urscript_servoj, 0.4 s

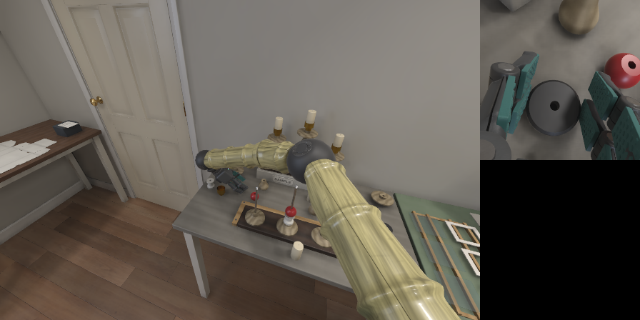R joints 96 -15 56 59 -95 -95 -41, 835 181 40, 27 -63 -73, -92 -40 0, 52. Torso joints 611. Base. Camera 137 21 696, 79 19 -58, 23 -97 0
servoj([1.6744, -0.2563, 0.9780, 1.0333, -1.6584, -1.6616, -0.7200])
rq_move(137)
set_torso([0.611])
set_base([0.000, 0.000, 0.0000])

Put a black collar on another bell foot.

servoj([1.8298, -0.1475, 1.0413, 1.2848, -1.6466, -1.6819, -0.7220])
rq_move(159)
set_torso([0.609])
set_base([0.000, 0.000, 0.0003])
